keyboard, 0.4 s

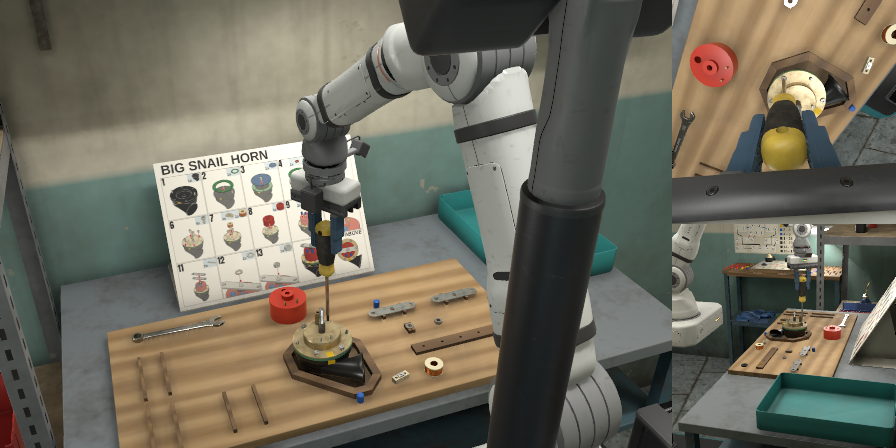R -24 607 1004, 0 100 -1, 80 0 -60, 31. Base. Camera 1704, -1 50 87, 100 1 0

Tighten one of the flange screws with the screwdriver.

> d1 w1 e37 x10
